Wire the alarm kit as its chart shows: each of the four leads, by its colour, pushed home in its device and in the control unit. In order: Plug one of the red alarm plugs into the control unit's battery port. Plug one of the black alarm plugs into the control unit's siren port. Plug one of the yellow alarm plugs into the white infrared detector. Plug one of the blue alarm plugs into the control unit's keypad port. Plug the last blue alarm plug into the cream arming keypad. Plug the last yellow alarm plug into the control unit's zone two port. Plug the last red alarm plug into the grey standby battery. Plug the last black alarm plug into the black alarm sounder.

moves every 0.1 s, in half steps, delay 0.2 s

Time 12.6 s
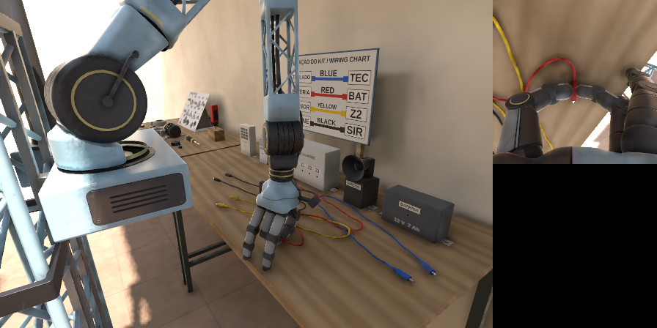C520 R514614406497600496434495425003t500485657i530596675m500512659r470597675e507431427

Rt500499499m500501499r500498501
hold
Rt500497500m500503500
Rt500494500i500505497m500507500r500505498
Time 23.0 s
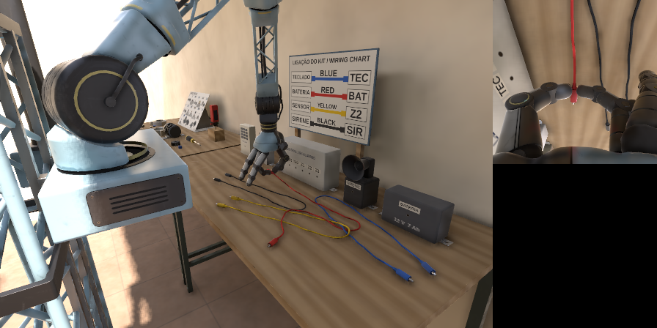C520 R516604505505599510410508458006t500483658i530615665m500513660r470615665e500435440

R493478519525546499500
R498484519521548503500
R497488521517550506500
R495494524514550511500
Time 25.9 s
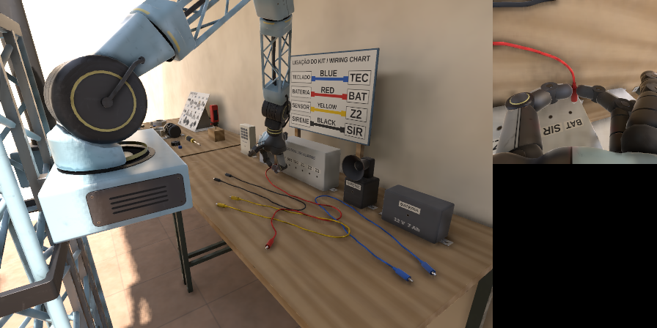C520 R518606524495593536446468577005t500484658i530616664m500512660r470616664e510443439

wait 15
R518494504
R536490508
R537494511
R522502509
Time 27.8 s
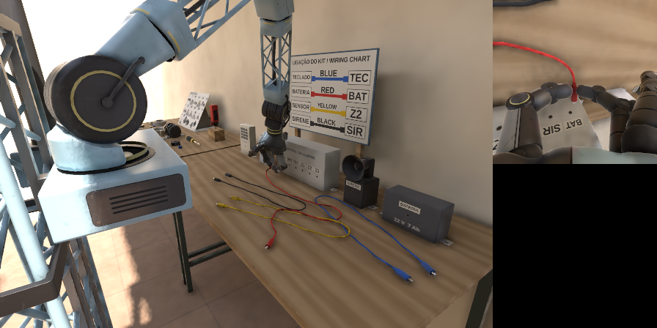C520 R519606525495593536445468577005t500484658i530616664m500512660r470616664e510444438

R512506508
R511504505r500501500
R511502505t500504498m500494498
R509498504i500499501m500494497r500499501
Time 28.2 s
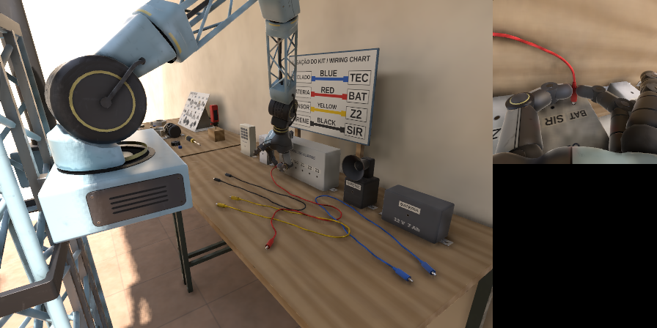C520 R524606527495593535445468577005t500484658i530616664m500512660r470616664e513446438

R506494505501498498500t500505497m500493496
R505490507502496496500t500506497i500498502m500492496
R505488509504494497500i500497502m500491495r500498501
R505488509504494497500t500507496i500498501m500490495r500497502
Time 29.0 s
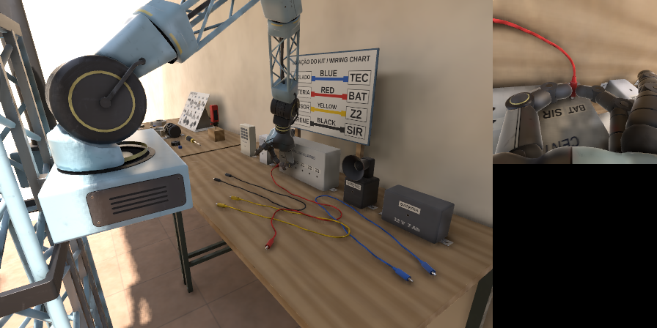C520 R526605528496593537442468575005t500483659i530613666m500511660r470613666e514446437

R512496512t500511493r500498501
Ri500497502m500487492
Rr500497502
Rt500512493i500497502m500486491
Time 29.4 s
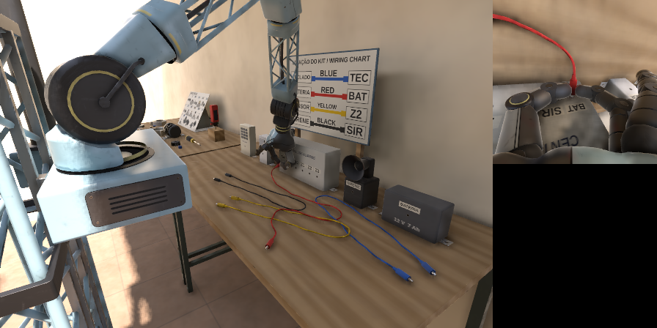C520 R527605529497592538441468574004t500482659i530611667m500510660r470611667e514446437

hold
Rt500513492i500498502m500485490r500497502
R507496508
R493496497499500502500t500514491i500497501m500483489r500496502
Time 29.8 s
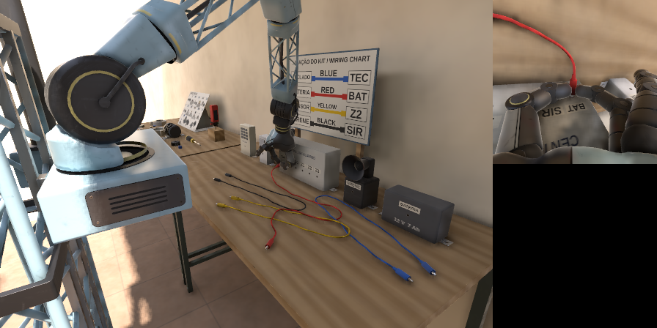C520 R527605529497592538441468574004t500482659i530608669m500510660r470609669e514446437

R476498484498498499500i500499500
R464498474494484495500i500499500m500482488r500496502
R465500467489470490500t500515491i500498501
R475504468486458489500t500515490i500497502m500481487r500498501
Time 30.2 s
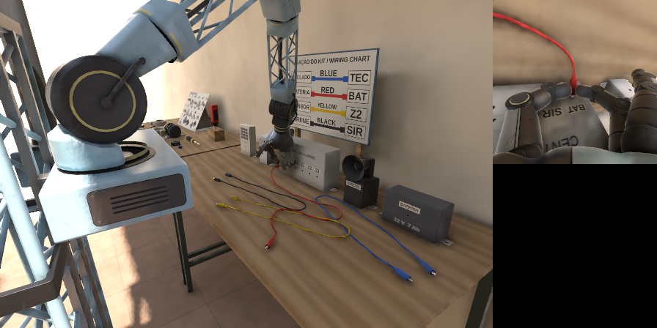C520 R525605528498592538440468573004t500483659i530605671m500510660r470606671e512444437

R480504468485452486500i500497502m500480487r500497502
R483504470485448486500e481492511
R483504472484448488500t500516489i500497501m500479485r500497502
R487508472483448490500
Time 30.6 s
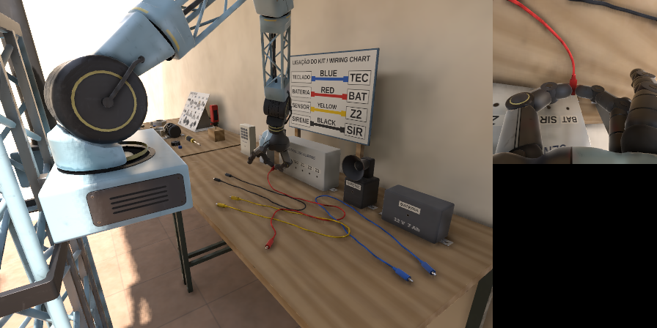C520 R520605521497595530420480556004t500483659i530603672m500511660r470603672e508442438

R489510472485448490500t500517488i500497501m500477484r500498501
R490510471484446492500
R492512472486446493500t500518488i500498501m500476483r500497501
R492512474485446495500
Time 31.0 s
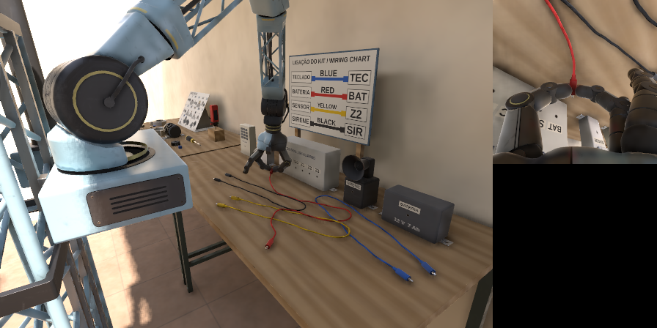C520 R516607515496598518403492524004t500483659i530600673m500511660r470601674e507441440

R492514474484448497500t500519487i500497502m500475482r500497501
R495516478485452499500
R495520478488458501500
R498522486493472501500i500498501m500474481r500498501
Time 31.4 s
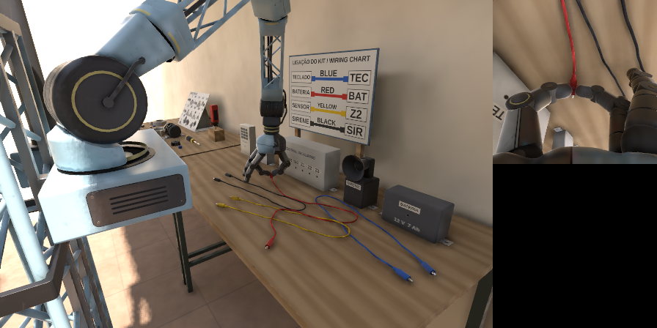C520 R515609509496600505401496486004t500483660i530598674m500511660r470597675e509444440

R497522492496486500500t500515490m500480486r500499501
R498514499t500505497i500500499m500492496r500499500
Rt500499500i500501500m500500501r500501500
R499504497501500498500m500501500
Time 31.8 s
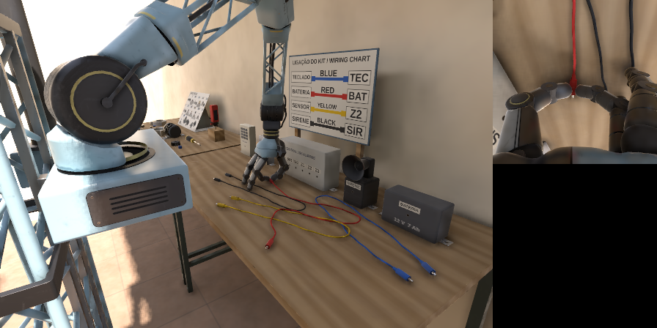C520 R514614506495600498406494465004t500483660i530596676m500511660r470596676e512449441

R499504497t500498500
Rm500502499
R501502498t500496500i500499500m500504500
Rt500494499i500505497m500508500r500506497
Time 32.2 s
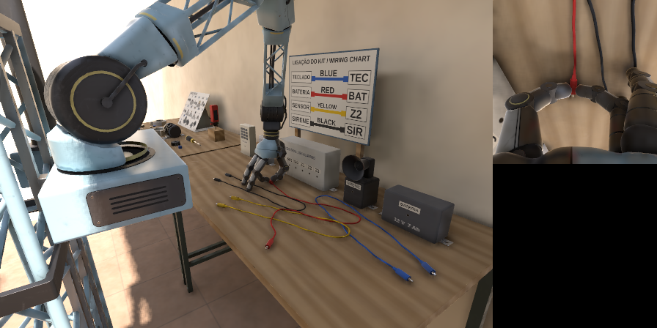C520 R514614506494600497407494464006t500482659i530598675m500511660r470597675e513450441

Rt500496499i500519488r500520488
R498498499t500498499i500521487m500505500r500522486
R498490499i500517488r500518487
R502482496i500510492r500510491
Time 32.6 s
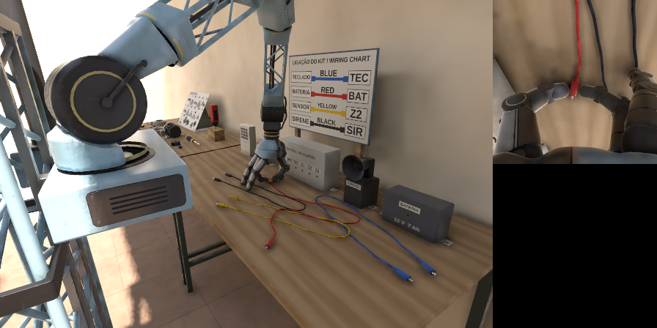C520 R514614506494600498407494465017t500477659i530604672m500518660r470604672e513450441

R503478493i500505496m500501500r500506495
R504482491t500501500i500503497
R503488490i500505496
hold
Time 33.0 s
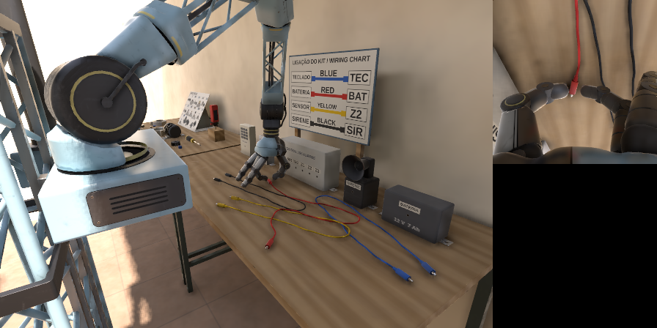C520 R514611505495600498407495465019t500477658i530620661m500520660r470623658e512447440

R502496496
hold
hold
hold
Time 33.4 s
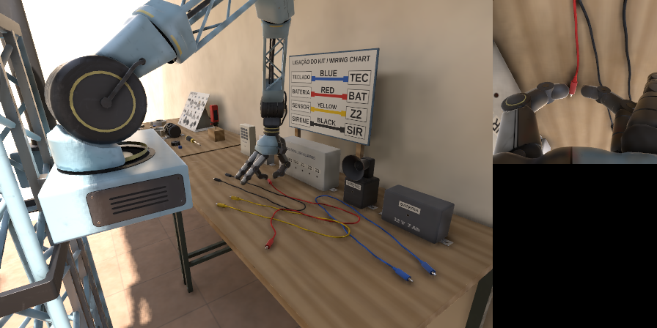C520 R515610504495600498407495465019t500478658i530624657m500520660r470624657e512446438

R500508500500512500500
R500514500501522498500
R498520499501524498500
R497522501501520498500
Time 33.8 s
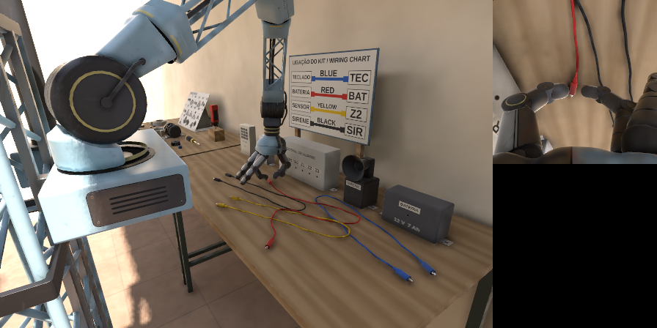C520 R515611504495600498405495470019t500478658i530624657m500520660r470624657e512446439

R498522499500512500500
R499520502t500502500m500498500
R500514500t500505500m500495500
hold
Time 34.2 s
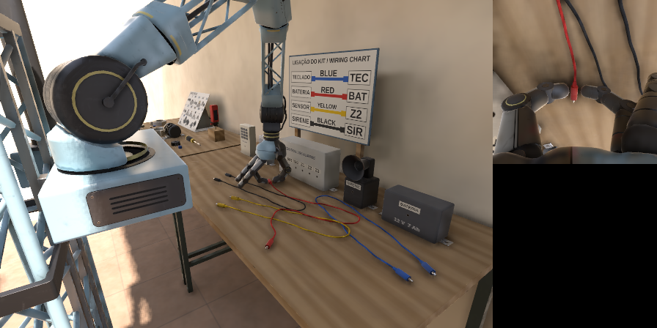C520 R515615504495600499402495481019t500478658i530624657m500520660r470624657e510447442

R498506499m500495500
R498506499t500503501m500495500
R498508499m500499500
Rt500500499i500499500m500495497
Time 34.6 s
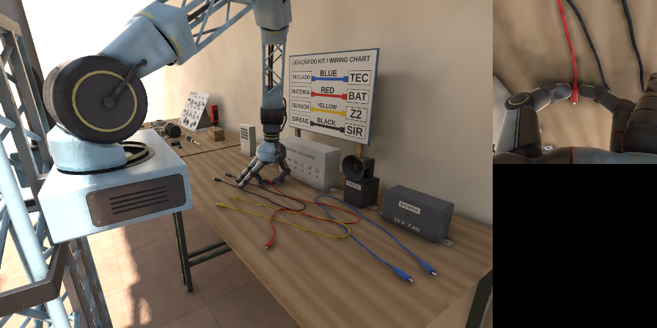C520 R515616504496600499402496481009t500482657i530624657m500515660r470624657e510448443

Rt500507496i500496504m500485491r500497503
Rt500512492i500493506m500476484r500493506
Rt500515492i500492506m500475484r500491508
Rt500515492i500492506m500475484r500492506
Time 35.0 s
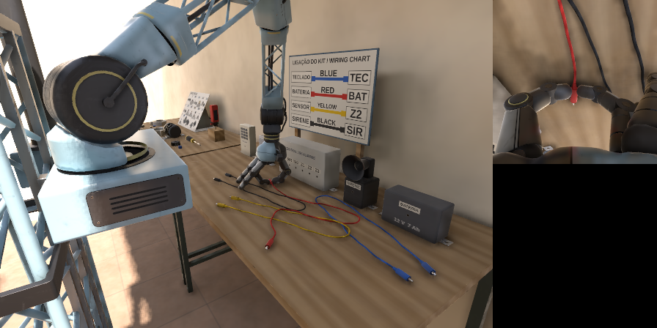C520 R515616504496600499402496481006t500483656i530622659m500512659r470623659e510449443

Ri500492506r500492506
Rt500516492i500492506m500475484r500493505
R501502498t500515493i500492505m500477486
R503490499t500513494i500492505m500480488
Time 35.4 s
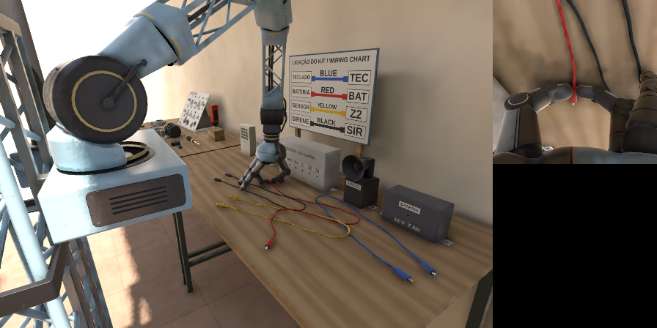C520 R514616504495600499402495481004t500483656i530616664m500511658r470613666e511449443

R502474501502502496500t500511495i500492505m500482490r500499501
R502456505507508495500t500509496i500492505m500485492r500502499
R498446508511514490500t500507497i500496502m500488494r500506496
R497448510520524485500t500504498i500501499m500492496r500506496
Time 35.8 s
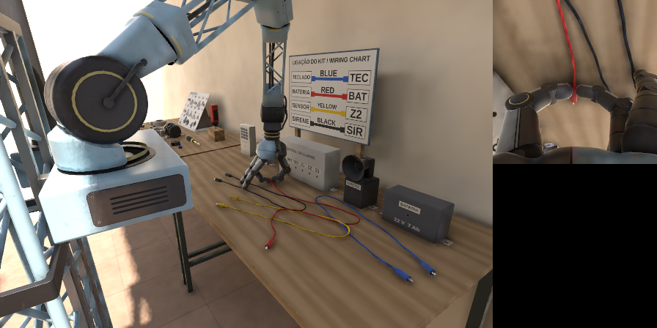C520 R515613504495600500402495482004t500484657i530607670m500512660r470608670e511447441

R496454513527532482500t500503499i500506496m500495498r500506495
R496460518529538485500i500509495r500505496
R497464521530540488500i500508495
R499472520528542493500i500506496r500501499
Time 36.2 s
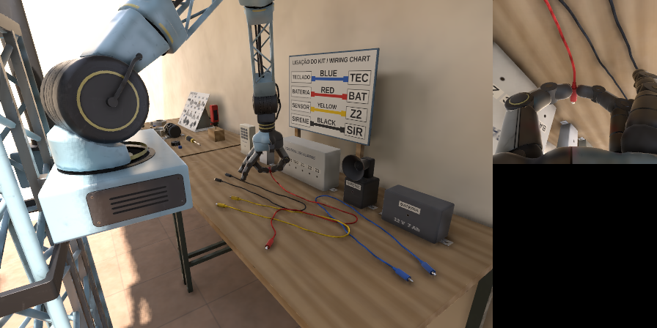C520 R514603507507599515400506501006t500483658i530608669m500512660r470615665e499435441

R496478522522544500500r500500499
R497488525516548508500
R500498527514548513500
R500510527512544521500
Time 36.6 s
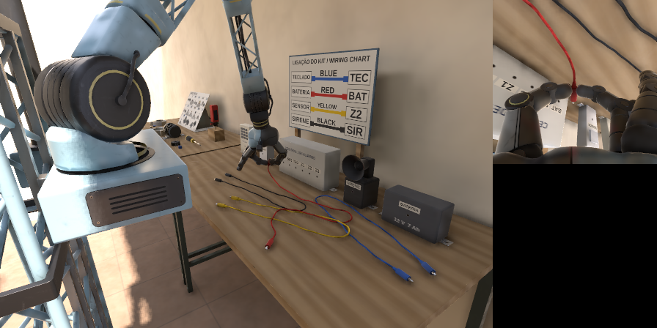C520 R514597512516594529406506533006t500483658i530615664m500512661r470616664e481428446

R499518524511542528500i500502499
R501524521509538531500
R499528520508534535500
R505530522508530535500e610552460
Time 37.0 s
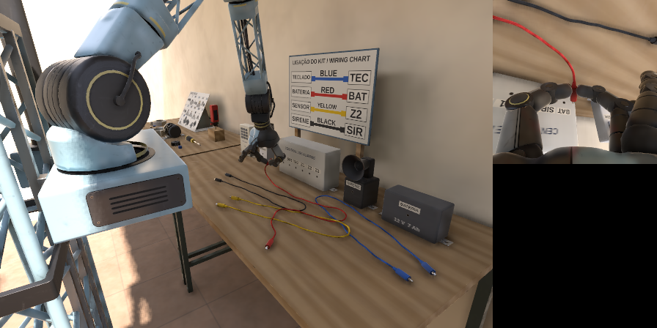C520 R514600517510594532422488561006t500483658i530617663m500512661r470617663e486430446

R515528525507526532500i500501499
R521522526505516522500
R525514521503508512500
R521508512i500499500
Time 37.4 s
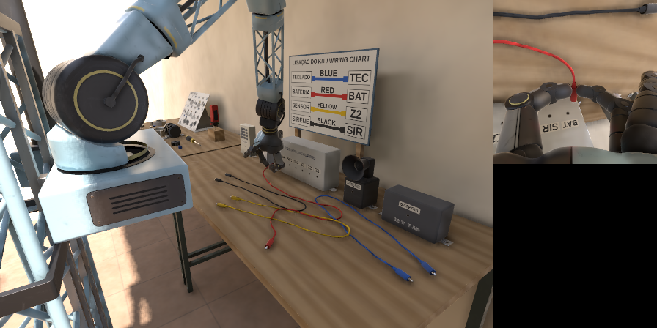C520 R515605522497594535441470575006t500483658i530618663m500512661r470617663e505439440

hold
hold
hold
hold
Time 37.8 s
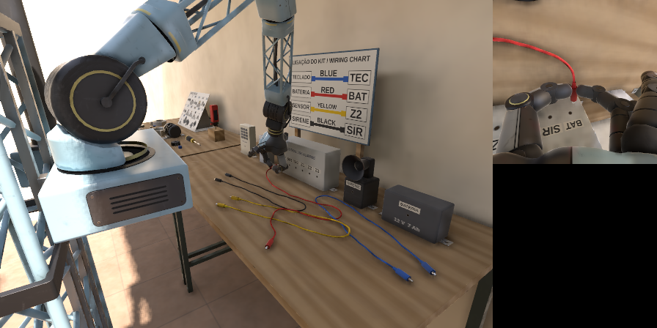C520 R518607524494593536443468576006t500483658i530617663m500512661r470617663e511444438

hold
hold
R506496501t500504498i500500501m500494496r500500501
R513492504i500499502m500493496r500499502
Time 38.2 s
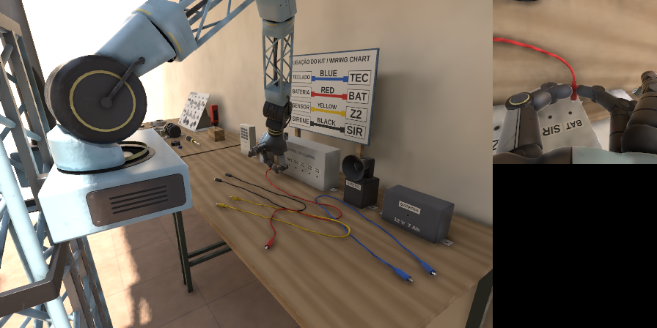C520 R518607524494593536443467575005t500483658i530617663m500512660r470617663e512444438

R517490506t500505498i500497502m500492496r500497502
R515492505i500499501r500497502
R510494503t500506497i500501499m500491495r500499500
Rt500507496i500503497m500490494r500497502
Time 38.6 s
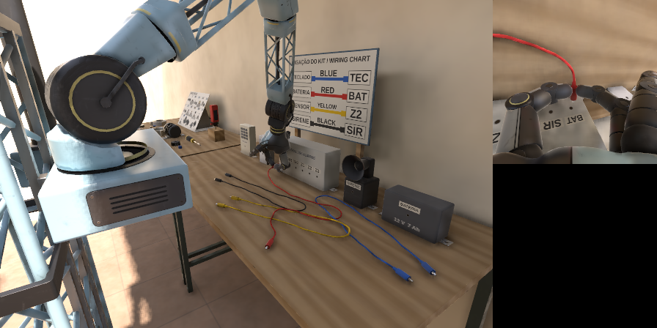C520 R521606525494593536443468575005t500483658i530615665m500512660r470615665e512444437

Ri500502498m500489494r500496503
Rt500508496i500501499m500488494r500495504
hold
Rt500509495i500503498m500487492r500496502
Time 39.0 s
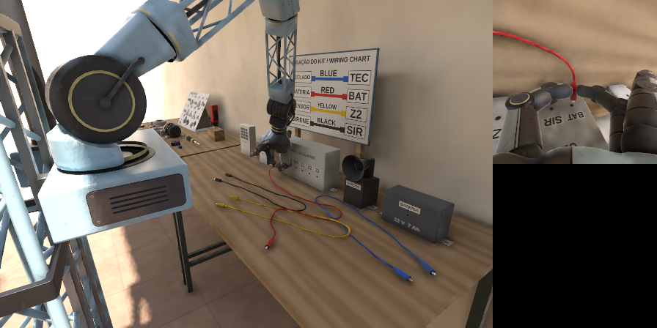C520 R522605525494593536443467575005t500484658i530612667m500512660r470612667e513444436

R500500500
R504498502i500502498m500485491r500497501
R508498502t500510494m500484490r500497502
R511500505i500499501r500496502
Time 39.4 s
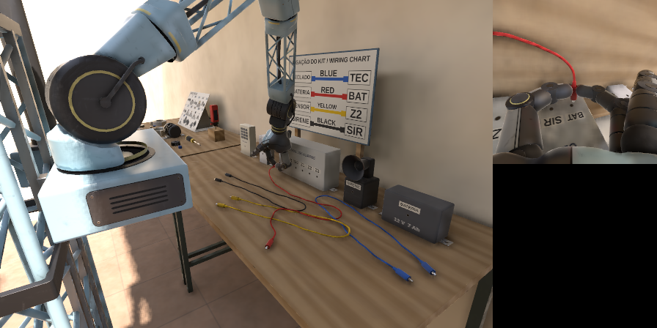C520 R522605526494593536443467575005t500484658i530614666m500512661r470607670e513444437

R513504506i500494504m500483489r500496503
R512504508t500511493m500482489r500496502
R511504505i500496503r500497502
R510500507t500512493i500496502m500481488r500496502
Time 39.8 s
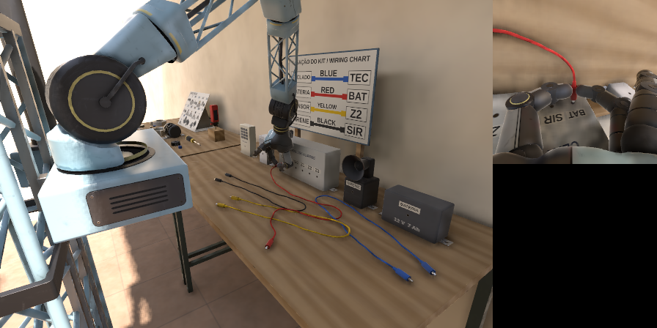C520 R524605527494593536443468576005t500484658i530610668m500512661r470603672e514445437

R508500506501500498500
R508494506504498497500t500513492i500499500m500480487r500497502
R510488507504498495500i500496502m500479486r500497502
R512486508504500495500i500494503r500496501
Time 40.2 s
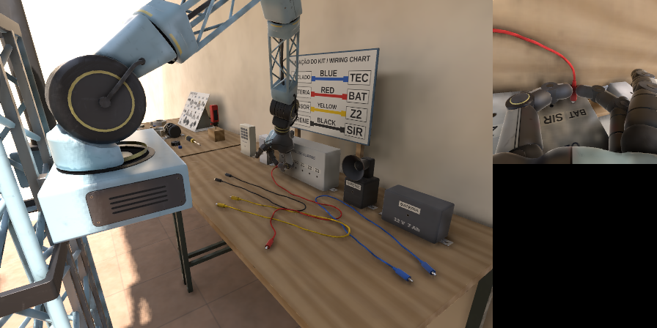C520 R525606527495593536443468575004t500484658i530605672m500512661r470599674e514446437

R511486510504500495500r500498501
R512490512t500514491i500495503m500480487r500498501
R515492514i500495502
R517492515
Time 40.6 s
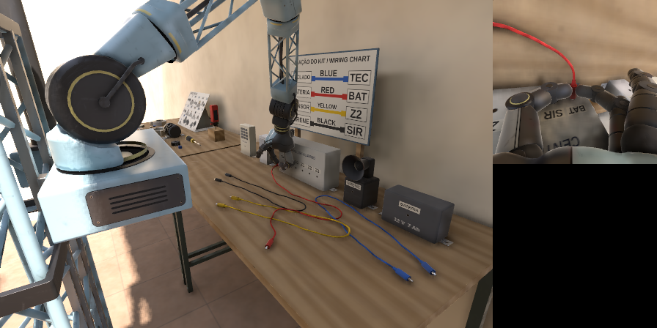C520 R526604527496592538442467575004t500483659i530600674m500510660r470596676e514445436

R515494514
R514494511
hold
hold
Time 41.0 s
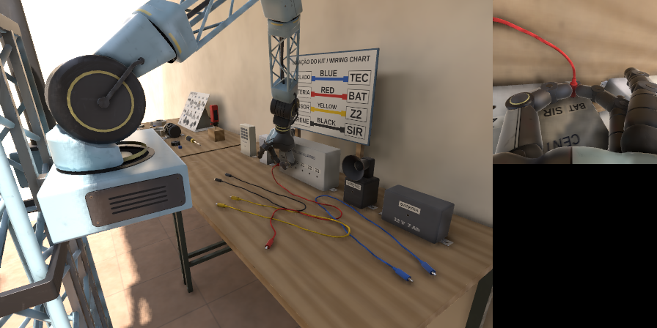C520 R527604528497592538441467574004t500483659i530595676m500511660r470595676e514446436

R507496508506506492500t500516489i500499500m500477484
R504498506510514485500m500476483
R501498503513516482500t500517489
R503496504512516484500
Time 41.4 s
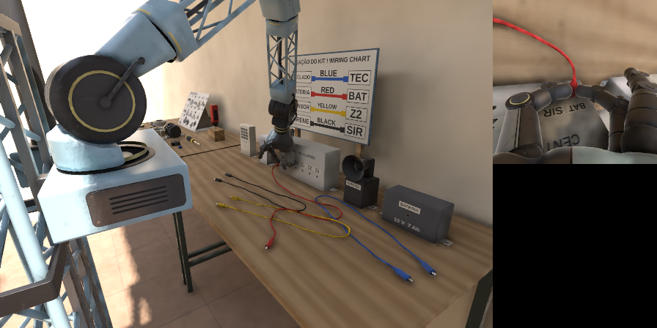C520 R527604528501591541442467575004t500483659i530595676m500511660r470595676e513445437

R509496504510510489500
R514494507
R518494509
R522494510
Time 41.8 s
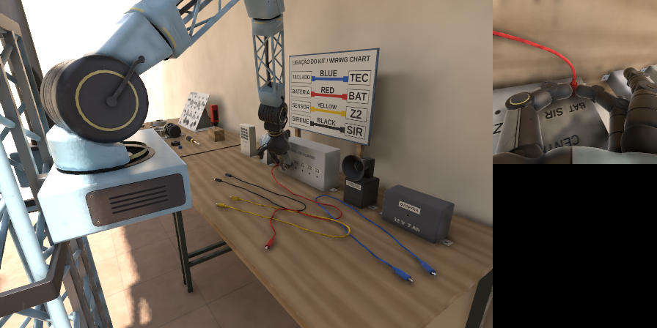C520 R527605529513588547446467577004t500483659i530594676m500511661r470595677e504442443

hold
hold
hold
R513496506
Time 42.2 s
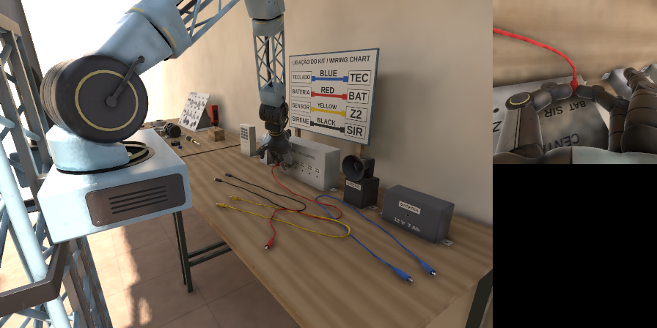C520 R528604529513588547446467577004t500483659i530594676m500511661r470595677e504442444

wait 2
R511492505
R513492506
hold
R513492506
hold
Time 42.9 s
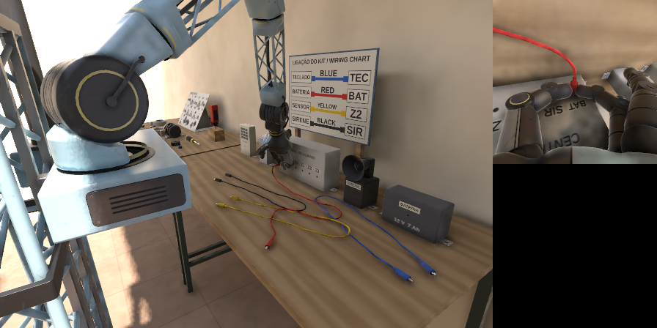C520 R528604529513588546446467577004t500483659i530594676m500511661r470595677e504442444

hold
hold
R505494503
R500496500
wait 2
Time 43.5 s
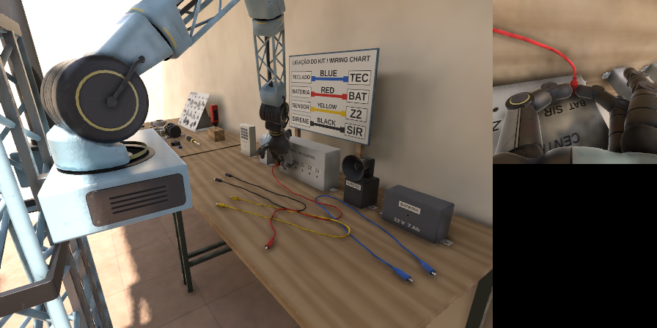C520 R528604530513587547446467577004t500483659i530594676m500511661r470595677e504442444

R501496498
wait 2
R502498501t500509495m500487492
Rt500500499m500499500
Rt500499500m500501500
R502498501t500499500
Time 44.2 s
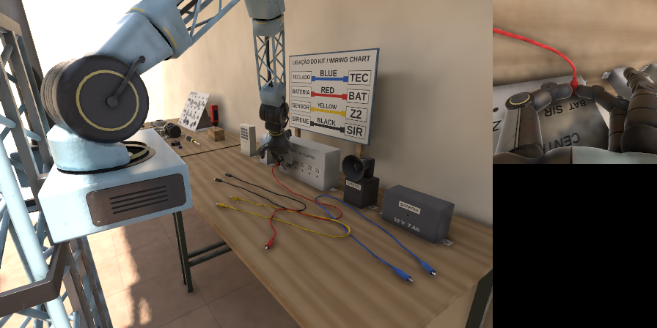C520 R528604529513587547446467577004t500483659i530594676m500511661r470595677e504442444

Rt500499500m500501500
Rt500498500i500502499m500502500r500502499
Rt500495500i500504498m500506500r500504498
Rt500492500i500517491m500509500r500511494
Rt500495499i500520489m500507499r500522487
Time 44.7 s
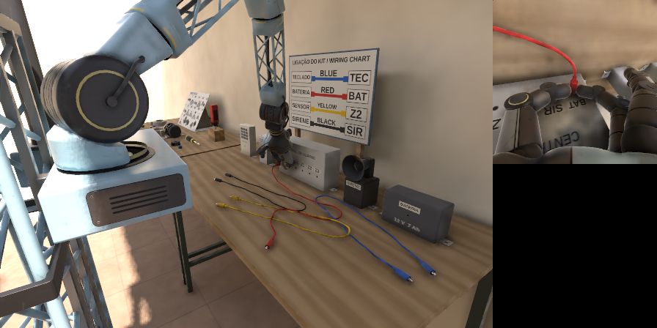C520 R528604530514587547446467577008t500481659i530595676m500513661r470596676e503441444

Rt500499499i500516490r500522486
Ri500515490m500501499r500515489
Rt500502500i500510492r500508493
R497498496i500508494r500505496
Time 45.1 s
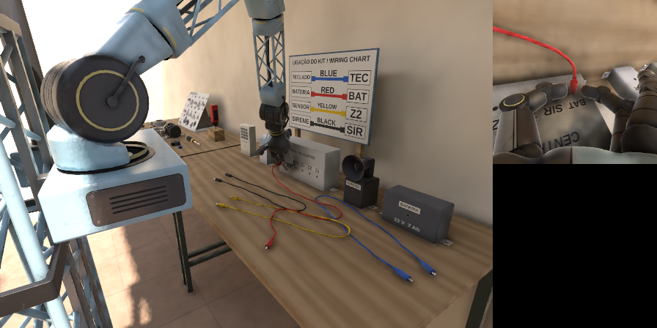C520 R528604530514587547446467577021t500476658i530614665m500520660r470618663e503442444

R489492490t500501500i500504497r500505496
R480484482498500499500r500505496
R469480476497498496500
R463478476495492496500r500502498
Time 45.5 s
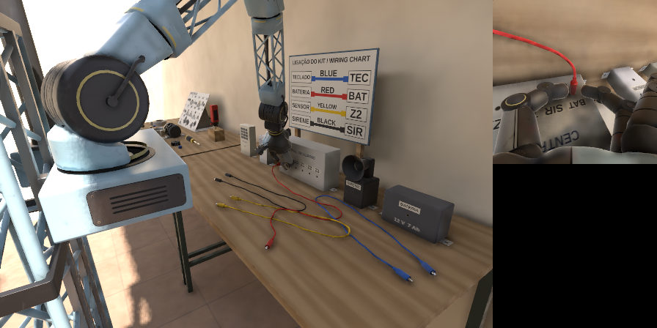C520 R527603528514587547446467577019t500477658i530625657m500520660r470623659e503441443

R454480480491480491500
R451482487485470484500r500501499
R447488499481462480500
R446492505479458479500
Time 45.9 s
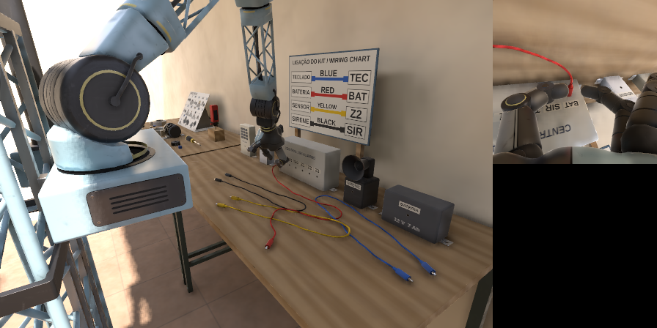C520 R519599524514589544437473573019t500478658i530625657m500520660r470625657e496434443

R448494506478456481500
R449494504480454482500
R448494506483452481500
R450496507486452482500
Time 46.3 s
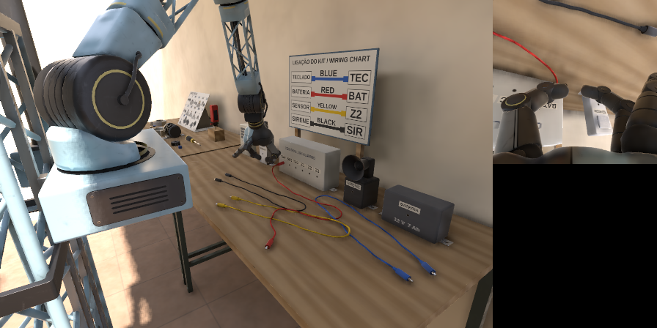C520 R508597524514592536415492553019t500478658i530625657m500520660r470625657e479430450

R448498506487450485500
R448500506489450486500
R448502506489450486500
R448504506488450488500
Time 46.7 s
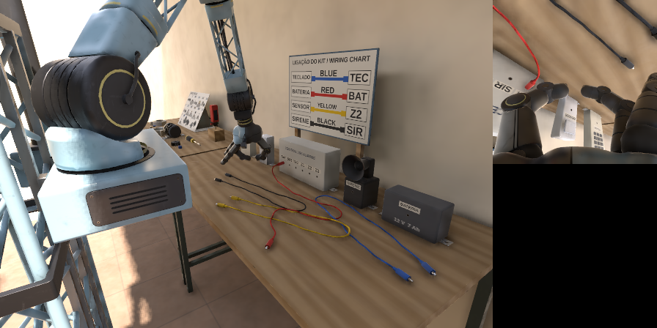C520 R498597526514594532402507520019t500478658i530625657m500520660r470625657e469429454

R448506506486450491500
R453510506483452494500
R454512507480452495500
R453516506477452498500e534522508
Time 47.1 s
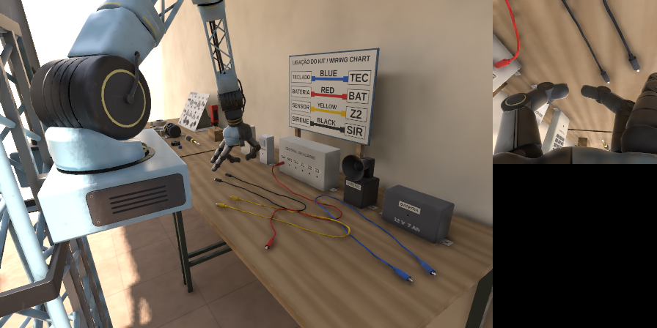C520 R487598527510595528403516483019t500478658i530625657m500520660r470625657e466429455

R455516505473454500500e544530510
R455520505474456503500e549540513
R463528507476460504500e551548518
R469536505480468506500
